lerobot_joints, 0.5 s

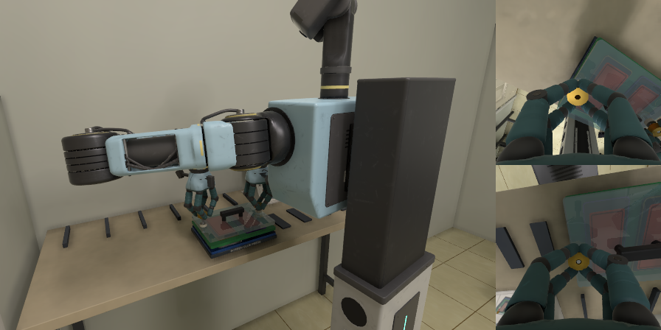R joints 82 20 -94 117 -100 87 -158, 326 4 889, 1 0 -100, 24 97 0, 0, tips 19 -6 130, 19 8 131, -19 9 131, -19 -8 130. L joints 82 65 -91 133 -98 86 1, 351 201 904, 0 0 -100, 38 -92 0, 0, tips 19 7 130, 19 -8 130, -19 -11 130, -19 12 130. Torso joints 680. Base. Camera -348 529 1267, 78 -56 -27, -59 -81 -1
{"right_j1.pos": 81.9, "right_j2.pos": 19.7, "right_j3.pos": -94.1, "right_j4.pos": 116.9, "right_j5.pos": -100.4, "right_j6.pos": 87.2, "right_j7.pos": -158.4, "right_grip.pos": 0, "right_thumb_x.pos": 19.5, "right_thumb_y.pos": -5.9, "right_thumb_z.pos": 130.4, "right_index_x.pos": 18.6, "right_index_y.pos": 8.1, "right_index_z.pos": 131.5, "right_middle_x.pos": -18.6, "right_middle_y.pos": 8.7, "right_middle_z.pos": 131.4, "right_ring_x.pos": -18.6, "right_ring_y.pos": -7.8, "right_ring_z.pos": 130.4, "left_j1.pos": 81.9, "left_j2.pos": 64.9, "left_j3.pos": -90.7, "left_j4.pos": 133.1, "left_j5.pos": -98.2, "left_j6.pos": 86.5, "left_j7.pos": 1.1, "left_grip.pos": 0, "left_thumb_x.pos": 18.7, "left_thumb_y.pos": 6.9, "left_thumb_z.pos": 130.1, "left_index_x.pos": 18.6, "left_index_y.pos": -7.9, "left_index_z.pos": 129.8, "left_middle_x.pos": -18.6, "left_middle_y.pos": -10.9, "left_middle_z.pos": 130.4, "left_ring_x.pos": -18.6, "left_ring_y.pos": 11.5, "left_ring_z.pos": 130.2, "t1.pos": 680.4, "forward.pos": 0.0, "left.pos": 0.0, "turn_left.pos": 0.0}

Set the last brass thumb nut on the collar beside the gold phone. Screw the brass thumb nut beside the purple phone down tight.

{"right_j1.pos": 81.8, "right_j2.pos": 19.8, "right_j3.pos": -94.2, "right_j4.pos": 116.9, "right_j5.pos": -100.5, "right_j6.pos": 87.2, "right_j7.pos": -158.4, "right_grip.pos": 0, "right_thumb_x.pos": 18.7, "right_thumb_y.pos": 1.3, "right_thumb_z.pos": 127.1, "right_index_x.pos": 18.6, "right_index_y.pos": -5.5, "right_index_z.pos": 125.2, "right_middle_x.pos": -18.6, "right_middle_y.pos": -5.3, "right_middle_z.pos": 124.7, "right_ring_x.pos": -18.6, "right_ring_y.pos": 3.0, "right_ring_z.pos": 125.1, "left_j1.pos": 81.2, "left_j2.pos": 64.6, "left_j3.pos": -91.1, "left_j4.pos": 132.8, "left_j5.pos": -99.2, "left_j6.pos": 85.9, "left_j7.pos": 1.1, "left_grip.pos": 0, "left_thumb_x.pos": 18.4, "left_thumb_y.pos": 3.8, "left_thumb_z.pos": 128.7, "left_index_x.pos": 18.6, "left_index_y.pos": -2.1, "left_index_z.pos": 127.5, "left_middle_x.pos": -18.6, "left_middle_y.pos": -0.3, "left_middle_z.pos": 125.7, "left_ring_x.pos": -18.6, "left_ring_y.pos": 0.4, "left_ring_z.pos": 125.4, "t1.pos": 680.3, "forward.pos": 0.0, "left.pos": 0.2, "turn_left.pos": 0.0}
